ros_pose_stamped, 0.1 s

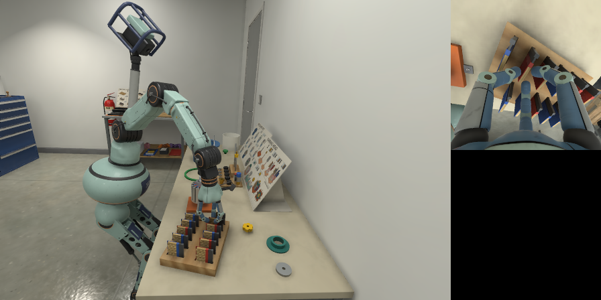R 422 -426 85, 9 -2 -100, -25 -97 0, 22, tips 0 -18 147, 16 10 147, -17 10 147. Base. Camera 407 -1137 612, 7 94 -33, 100 -6 5
pose: {position: {x: 0.4216, y: -0.4263, z: 0.0850}, orientation: {x: 0.991, y: -0.125, z: 0.047, w: 0.004}}
gripper: {position: 0.0217}
thumb: {thumb_x: 0.0000, thumb_y: -0.0183, thumb_z: 0.1468}
index: {index_x: 0.0164, index_y: 0.0097, index_z: 0.1468}
middle: {middle_x: -0.0167, middle_y: 0.0095, middle_z: 0.1467}
base: {forward: 0.0000, left: 0.0000, turn_left: 0.000}

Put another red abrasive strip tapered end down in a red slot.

pose: {position: {x: 0.4216, y: -0.4262, z: 0.0776}, orientation: {x: 0.991, y: -0.125, z: 0.047, w: 0.005}}
gripper: {position: 0.0175}
thumb: {thumb_x: 0.0000, thumb_y: -0.0142, thumb_z: 0.1465}
index: {index_x: 0.0129, index_y: 0.0077, index_z: 0.1465}
middle: {middle_x: -0.0132, middle_y: 0.0080, middle_z: 0.1464}
base: {forward: 0.0000, left: 0.0001, turn_left: 0.000}
